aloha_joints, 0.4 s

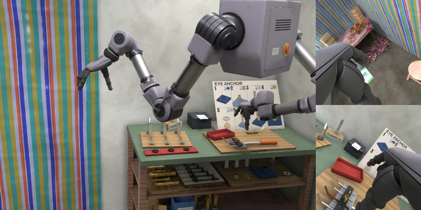R joints -56 0 123 -59 -30 75, 205 -326 159, 26 -16 -95, 81 -51 30, 71, tips 15 -12 123, 26 105 125, 5 43 74, -11 40 66, -27 38 59. L joints 26 2 115 -26 -109 32, 507 353 383, 5 0 -100, -68 -73 -4, 96, tips 15 12 123, 26 -105 124, 5 -106 125, -16 -106 122, -40 -102 103. Torso joints 766. Base. Camera -596 1169 704, 65 -70 -28, -73 -69 3
[0.457, 0.032, 2.004, -0.453, -1.902, 0.556, 1.00, 0.015, 0.012, 0.123, 0.026, -0.105, 0.124, 0.005, -0.106, 0.125, -0.016, -0.106, 0.122, -0.040, -0.102, 0.103, -0.984, -0.003, 2.152, -1.022, -0.528, 1.303, 0.74, 0.015, -0.012, 0.123, 0.026, 0.105, 0.125, 0.005, 0.043, 0.074, -0.011, 0.040, 0.066, -0.027, 0.038, 0.059, 0.766, 0.000, 0.000, 0.000]

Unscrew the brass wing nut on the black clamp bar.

[0.457, 0.032, 2.004, -0.453, -1.903, 0.556, 1.00, 0.015, 0.012, 0.123, 0.026, -0.105, 0.124, 0.005, -0.106, 0.125, -0.016, -0.106, 0.122, -0.040, -0.102, 0.103, -0.888, 0.116, 2.096, -0.567, -0.551, 0.874, 0.53, 0.015, 0.003, 0.125, 0.024, 0.089, 0.126, 0.005, 0.043, 0.074, -0.011, 0.039, 0.066, -0.027, 0.037, 0.060, 0.766, 0.000, 0.000, 0.000]
